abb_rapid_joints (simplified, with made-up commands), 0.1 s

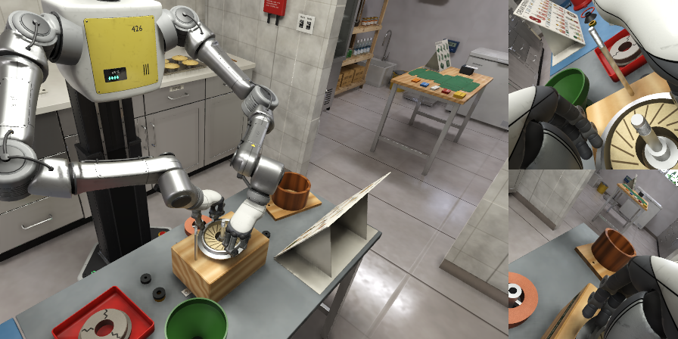R joints 52 39 -74 104 79 -43 -32, 533 -2 166, 2 9 -100, -11 99 9, 36, tips 14 24 134, 26 76 136, 6 77 135, -11 44 71. L joints 55 25 -62 78 74 -56 -26, 665 -2 166, -2 7 -100, -19 98 7, 33, tips 15 -26 134, 24 -78 135, 7 -73 134, -11 -45 63. Torso joints 889. Base. Camera 1096 -489 865, -53 64 -56, 72 68 10
T_ROB_R: MoveAbsJ [51.7,39.0,-73.6,104.1,79.4,-42.9,-32.0], v10, fine, tool0;
T_ROB_R: g_MoveTo 36.3;
T_ROB_R: Set_thumb [14.2,23.8,134.1];
T_ROB_R: Set_index [25.5,76.1,135.7];
T_ROB_R: Set_middle [6.5,76.5,134.9];
T_ROB_R: Set_ring [-11.1,43.7,71.2];
T_ROB_L: MoveAbsJ [54.5,25.2,-61.9,78.1,73.7,-55.9,-26.0], v10, fine, tool0;
T_ROB_L: g_MoveTo 32.9;
T_ROB_L: Set_thumb [14.6,-26.3,133.7];
T_ROB_L: Set_index [24.3,-77.8,135.5];
T_ROB_L: Set_middle [6.6,-72.9,134.4];
T_ROB_L: Set_ring [-10.8,-44.9,62.9];
Set_torso [888.9];
Set_base [0.0,0.0,0.0];

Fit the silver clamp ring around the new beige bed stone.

T_ROB_R: MoveAbsJ [53.0,37.6,-75.0,102.7,76.5,-44.8,-29.6], v60, fine, tool0;
T_ROB_R: g_MoveTo 32.2;
T_ROB_R: Set_thumb [14.2,25.8,134.1];
T_ROB_R: Set_index [25.6,76.3,135.7];
T_ROB_R: Set_middle [5.4,71.6,134.5];
T_ROB_R: Set_ring [-11.1,43.9,71.3];
T_ROB_L: MoveAbsJ [52.6,25.5,-60.4,77.9,76.1,-53.9,-29.0], v80, fine, tool0;
T_ROB_L: g_MoveTo 30.2;
T_ROB_L: Set_thumb [14.1,-28.7,133.3];
T_ROB_L: Set_index [25.1,-75.5,135.4];
T_ROB_L: Set_middle [6.6,-73.9,135.4];
T_ROB_L: Set_ring [-10.8,-44.7,64.9];
Set_base [-0.1,0.0,0.0];
